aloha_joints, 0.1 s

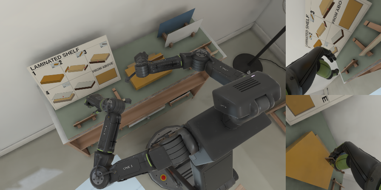R joints 74 -8 -88 66 28 -102 59, 545 32 116, -1 -53 -85, 100 -1 0, 0, tips 16 38 124, 24 53 126, 6 54 125, -10 43 56, -22 42 51. L joints 16 64 -16 128 25 -93 23, 425 417 163, 0 53 -84, -100 0 1, 31, tips 15 -24 124, 23 -69 125, 7 -69 125, -10 -40 66, -21 -39 60. Torso joints 437. Base. Camera 24 417 1222, 30 -23 -93, -50 -86 5
[0.283, 1.116, -0.284, 2.236, 0.429, -1.617, 0.410, 0.32, 0.015, -0.024, 0.124, 0.023, -0.069, 0.125, 0.007, -0.069, 0.125, -0.010, -0.040, 0.066, -0.021, -0.039, 0.060, 1.289, -0.142, -1.528, 1.145, 0.494, -1.786, 1.028, 0.00, 0.016, 0.038, 0.124, 0.024, 0.053, 0.126, 0.006, 0.054, 0.125, -0.010, 0.043, 0.056, -0.022, 0.042, 0.051, 0.437, 0.000, 0.000, 0.000]

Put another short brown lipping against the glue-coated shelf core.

[0.251, 1.110, -0.294, 2.225, 0.398, -1.587, 0.423, 0.32, 0.015, -0.024, 0.124, 0.023, -0.069, 0.125, 0.007, -0.070, 0.125, -0.010, -0.040, 0.066, -0.021, -0.039, 0.060, 1.290, -0.143, -1.528, 1.144, 0.494, -1.786, 1.028, 0.00, 0.019, 0.051, 0.120, 0.022, 0.046, 0.123, 0.006, 0.049, 0.122, -0.011, 0.042, 0.056, -0.022, 0.042, 0.051, 0.437, 0.000, 0.000, 0.000]
